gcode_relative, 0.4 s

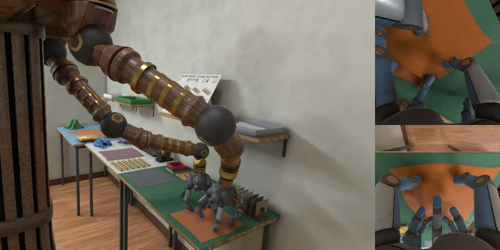R 590 -359 28, 1 19 -98, -64 76 14, 112, tips 0 -66 179, 66 0 179, 0 66 179, -66 0 179. L 604 -218 17, -1 -2 -100, -100 10 0, 36, tips 0 31 177, 142 0 161, -1 -24 176, -139 0 164. Base. Camera -210 -1042 627, 65 74 -17, 76 -65 5

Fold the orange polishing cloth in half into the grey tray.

T1 M100 (thumb) 0.0 1.4 -0.5
T2 G91 G1 X0.0 Y0.0 Z0.0 A0.0 B0.0 C0.0 S104.7
T2 M100 (thumb) 0.0 74.8 0.6
T2 M100 (middle) -0.2 4.8 0.1
